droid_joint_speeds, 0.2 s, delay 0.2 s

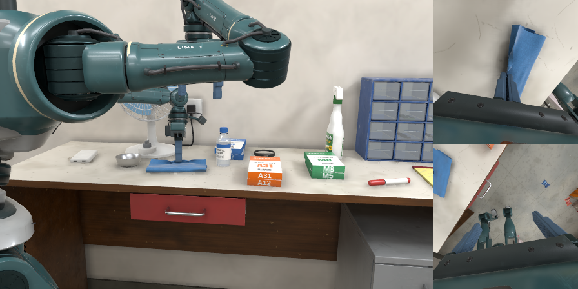R joints 92 43 -63 114 -76 115 -105, 380 -172 395, 0 0 -100, 0 -100 0, 110. L joints 74 18 -79 49 88 -87 -14, 574 133 139, -16 -17 -97, -67 -70 23, 2. Torso joints 374. Base. Camera -247 -827 469, 71 67 -22, 69 -72 1

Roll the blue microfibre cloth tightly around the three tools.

[0.00, 0.00, 0.00, 0.00, 0.00, 0.00, 0.00, 0.00, 0.00, 0.00, 0.00, 0.00, 0.00, 0.00, 0.00, 0.97, 0.000, 0.000, 0.000, 0.00]
